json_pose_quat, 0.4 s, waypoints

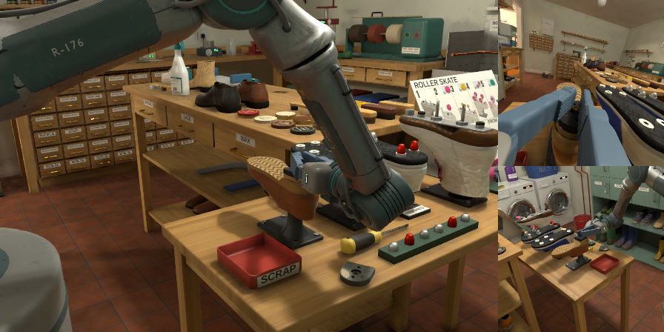R 641 -188 175, 59 81 -4, 80 -59 -10, 10. Camera -144 -575 447, 79 53 -31, 55 -84 -3
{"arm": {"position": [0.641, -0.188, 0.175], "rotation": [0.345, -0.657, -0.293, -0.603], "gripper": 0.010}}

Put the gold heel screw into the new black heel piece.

{"arm": {"rotation": [0.346, -0.657, -0.292, -0.603], "gripper": 0.025}}
